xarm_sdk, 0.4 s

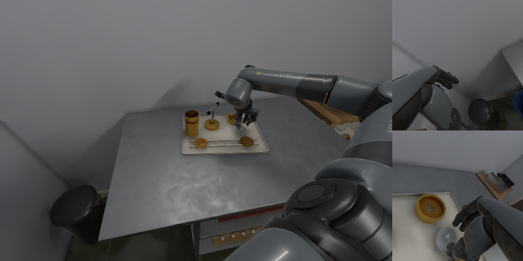R 476 -508 874, -1 0 -100, 13 -99 0, 34, tips 17 22 124, 26 72 125, 6 72 124, -13 40 67. L 570 206 1127, 0 0 -100, -100 0 0, 96, tips 17 13 122, 29 -106 123, 6 -107 125, -18 -107 121. Base. Head -32 42. Camera 121 -44 1331, 63 -39 -67, -53 -85 0
right.set_servo_cartesian([476.1, -508.1, 874.4, -179.9, 0.4, 7.3])
right.set_gripper_position(298)
right.move_thumb(17.0, 21.6, 123.5)
right.move_index(25.8, 71.7, 124.8)
right.move_middle(5.6, 71.8, 124.3)
right.move_ring(-13.1, 40.5, 67.1)
left.set_servo_cartesian([570.3, 205.8, 1127.3, 180.0, 0.0, -90.0])
left.set_gripper_position(850)
left.move_thumb(16.9, 12.6, 122.0)
left.move_index(29.1, -106.0, 123.5)
left.move_middle(5.6, -106.9, 124.6)
left.move_ring(-18.0, -107.0, 121.0)
base.move(0.0, 0.0, 0.0)
head.move(-31.7, 42.3)

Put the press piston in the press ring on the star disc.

right.set_servo_cartesian([476.0, -507.8, 857.3, -179.9, 0.5, 7.3])
right.set_gripper_position(189)
right.move_thumb(17.1, 28.2, 123.5)
right.move_index(24.6, 63.6, 124.9)
right.move_middle(5.6, 64.9, 124.4)
right.move_ring(-13.1, 40.1, 67.0)
left.set_servo_cartesian([570.4, 205.7, 1127.3, 180.0, 0.0, -90.0])
